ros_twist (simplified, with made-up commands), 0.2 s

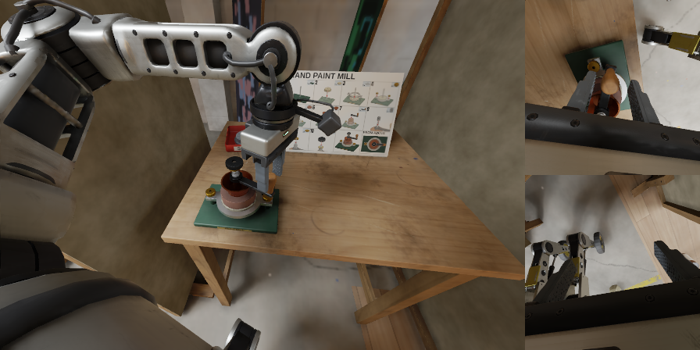R 269 -380 155, 0 0 -100, 0 -100 0, 110. L 359 130 172, 0 0 -100, -99 14 0, 46. Base. Head 25 42. Camera 116 35 415, 67 31 -67, 42 -91 0

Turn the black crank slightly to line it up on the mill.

right_twist: {linear: {x: 0.000, y: 0.000, z: 0.000}, angular: {x: 0.00, y: 0.00, z: 0.00}}
right_gripper: {position: 0.110}
left_twist: {linear: {x: 0.000, y: -0.003, z: -0.009}, angular: {x: 0.02, y: 0.02, z: -0.02}}
left_gripper: {position: 0.023}
cmd_vel: {linear: {x: 0.000, y: 0.000}, angular: {z: 0.00}}
head: {pan: 0.00, tilt: 0.00}
